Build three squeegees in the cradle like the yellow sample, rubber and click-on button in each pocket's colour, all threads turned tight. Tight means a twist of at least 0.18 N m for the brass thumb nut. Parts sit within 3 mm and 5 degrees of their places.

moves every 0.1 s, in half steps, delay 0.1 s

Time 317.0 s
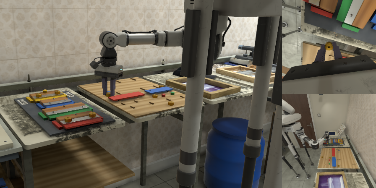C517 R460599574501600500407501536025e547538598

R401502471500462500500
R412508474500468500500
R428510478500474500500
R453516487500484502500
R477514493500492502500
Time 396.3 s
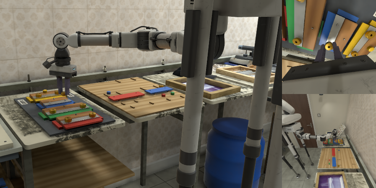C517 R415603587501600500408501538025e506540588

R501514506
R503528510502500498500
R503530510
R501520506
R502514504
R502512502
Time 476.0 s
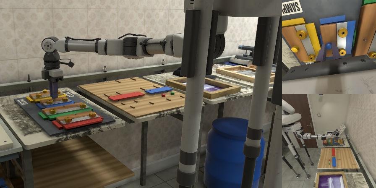C517 R402609593501600500565500424019e491547577

R500518500
R500522500
R500526500
hold
R500526500
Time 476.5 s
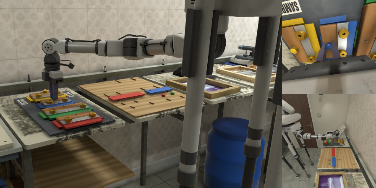C517 R402610593500600501565500424019e491548576

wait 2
R500518500
R500510500
R500502500
R500498500
R500496500
hold
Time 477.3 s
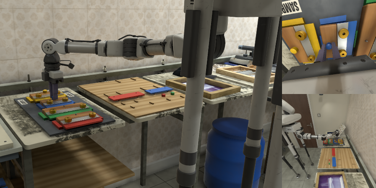C517 R402610593501600501565500424019e491548577

hold
hold
hold
R500498500
R500500500500500500510
R500502500500500500508
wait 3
R500500498
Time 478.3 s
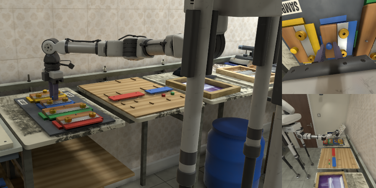C517 R402610593501600501565500424027e491548577

hold
hold
hold
R500480500e500484504
R504462502500500500506e505472511
R521450508e523474525
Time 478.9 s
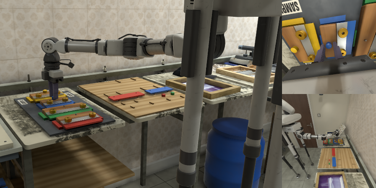C517 R402606593501600501565500424027e492545578

R543456513500498500500
R574466524500496500500
R597478531500494500500
R613490537500492498500
R613498537500492498500e612512545
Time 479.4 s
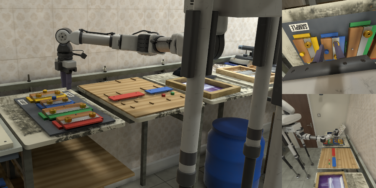C517 R421599599500600501568501426033e512546590

R615502537500494500500e612508539
R615502537498494500500e611508531
R615502537498494498500e606508522
R613502537500492498500e607508514
R615502535500492498500e610510506
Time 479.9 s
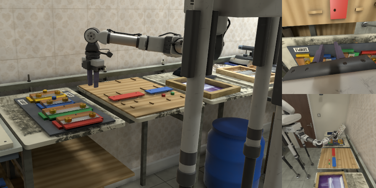C517 R453599609500600501572501431033e540548597

R615500535500494500500e607510500
R613500537500494500500e601504495
R613500537500494498500e600502489
R613500537498494498500e596498485
R613500537498494498500e595500478
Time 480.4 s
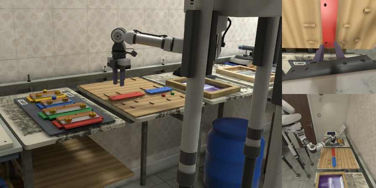C517 R479599618501600501576500435033e567549595

R613500537500492500500e591500474
R613500535500492500500e588500470
R613500537500494498500e582500467
R613502537500494498500e578496465
R613506537500494500500e573498462
